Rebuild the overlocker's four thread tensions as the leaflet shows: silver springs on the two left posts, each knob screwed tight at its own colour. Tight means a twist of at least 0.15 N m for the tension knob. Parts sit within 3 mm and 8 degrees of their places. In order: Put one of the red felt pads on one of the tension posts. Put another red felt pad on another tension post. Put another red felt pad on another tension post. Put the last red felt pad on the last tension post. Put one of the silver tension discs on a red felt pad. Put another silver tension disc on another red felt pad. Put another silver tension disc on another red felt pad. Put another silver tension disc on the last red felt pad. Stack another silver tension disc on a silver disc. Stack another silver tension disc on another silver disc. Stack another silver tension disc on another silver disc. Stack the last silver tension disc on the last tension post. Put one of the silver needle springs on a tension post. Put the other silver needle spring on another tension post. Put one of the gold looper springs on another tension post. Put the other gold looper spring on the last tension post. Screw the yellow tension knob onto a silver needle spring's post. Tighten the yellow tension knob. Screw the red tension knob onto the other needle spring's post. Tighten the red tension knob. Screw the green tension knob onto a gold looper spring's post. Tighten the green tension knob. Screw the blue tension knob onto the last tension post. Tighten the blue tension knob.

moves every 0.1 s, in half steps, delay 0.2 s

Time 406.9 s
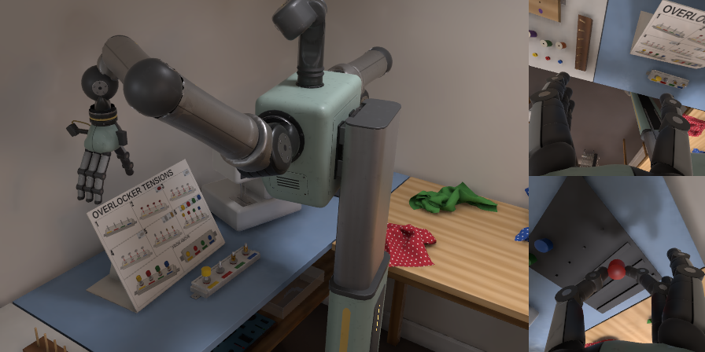C525 R597736801500600500596500530021t500479645i523578645m500518646r477577645e595626737 L418652563499600501540499592126t500576645i523426647m500426647r477426647e454577502

B468506500
B482504499
hold
hold
hold
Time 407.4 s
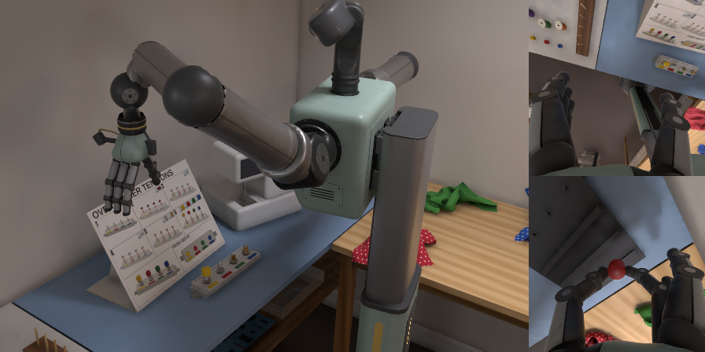C525 R612736790500600500596500530021t500479645i523578645m500518646r477577645e612626725 L433652553499600501540500592126t500576645i523426647m500426647r477426647e471577491

hold
hold
hold
R495488485
R482482471500498500500
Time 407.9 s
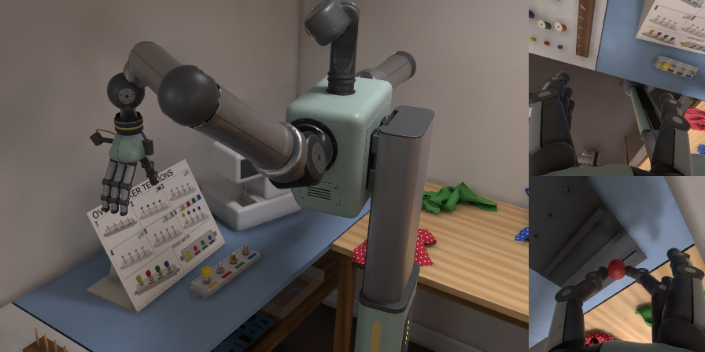C525 R611736791500600500596500530021t500479645i523578645m500518646r477577645e612626725 L431652554500600501540500592126t500576645i523426647m500426647r477426647e471577491

R467490442500490500500
R456502412500484500500
R449508396500480500500e551478457
R446508390501476502500e544488461
R446508390499474503500e536484464
